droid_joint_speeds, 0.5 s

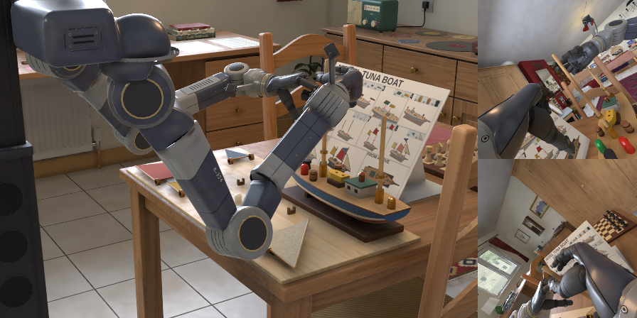R joints 21 35 -29 92 65 -41 53, 613 -27 326, 19 98 0, 98 -19 0, 23, tips 15 28 124, 23 66 125, 7 66 125, -10 40 66, -22 39 60. L joints 17 47 -17 59 94 -68 -74, 650 63 218, 32 -70 -64, -27 58 -77, 71, tips 15 12 123, 15 -104 124, 6 -44 74, -10 -40 66, -22 -39 60. Torso joints 522. Base. Camera -359 -1230 651, 50 81 -32, 85 -52 -1

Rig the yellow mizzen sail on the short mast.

[0.14, -0.04, 0.06, 0.03, 0.16, -0.15, -0.14, 0.75, 0.000, 0.000, 0.000, 0.000, 0.000, 0.000, 0.000, 0.000, 0.000, 0.000, 0.000, 0.000, 0.000, 0.000, 0.000, 0.00, 0.00, 0.00, 0.00, 0.00, 0.00, 0.00, 0.26, 0.000, 0.000, 0.000, 0.000, 0.000, 0.000, 0.000, 0.000, 0.000, 0.000, 0.000, 0.000, 0.000, 0.000, 0.000, 0.000, 0.000, 0.000, 0.000]
